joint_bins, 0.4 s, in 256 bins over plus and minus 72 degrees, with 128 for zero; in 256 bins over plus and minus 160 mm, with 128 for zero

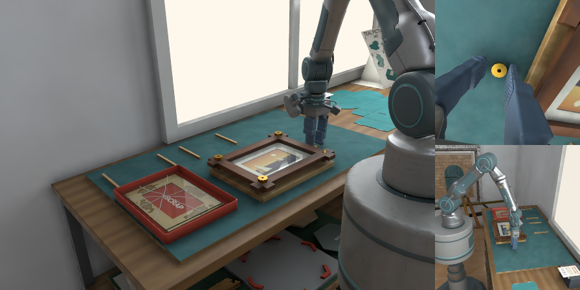R joints 13 38 118 7 26 -31, 489 -88 33, -2 6 -100, -21 98 6, 34. Torso joints 227. Base. Camera -416 672 557, 83 -39 -40, -45 -89 -6

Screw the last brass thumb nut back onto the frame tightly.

128 130 128 128 127 127 88 128 128 128 128
